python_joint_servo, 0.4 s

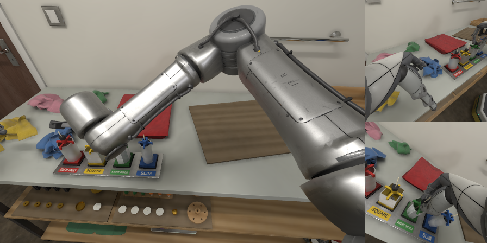R joints 105 25 -97 116 63 -87 135, 577 90 122, 6 4 -100, 95 -30 4, 10, tips 16 36 134, 26 63 136, 7 63 135, -12 47 60. L joints 42 64 -7 71 103 -92 -14, 640 491 146, -26 -43 -87, -85 53 0, 104, tips 9 10 133, 25 -112 135, 7 -113 135, -11 -113 131. Torso joints 627. Base. Head -15 40. Camera 138 -19 536, 74 -20 -64, -26 -97 0
right.servo_j([1.828, 0.443, -1.694, 2.017, 1.094, -1.510, 2.350])
right.gripper.move(0.010)
right.move_thumb(0.016, 0.036, 0.134)
right.move_index(0.026, 0.063, 0.136)
right.move_middle(0.007, 0.063, 0.135)
right.move_ring(-0.012, 0.047, 0.060)
left.servo_j([0.727, 1.118, -0.124, 1.233, 1.805, -1.612, -0.244])
left.gripper.move(0.104)
left.move_thumb(0.009, 0.010, 0.133)
left.move_index(0.025, -0.112, 0.135)
left.move_middle(0.007, -0.113, 0.135)
left.move_ring(-0.011, -0.113, 0.131)
torso.move(0.627)
base.move(0.000, 0.000, 0.000)
head.move(-0.260, 0.695)

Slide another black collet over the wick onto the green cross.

right.gripper.move(0.011)
right.move_thumb(0.016, 0.035, 0.134)
right.move_index(0.026, 0.064, 0.136)
right.move_middle(0.007, 0.064, 0.135)
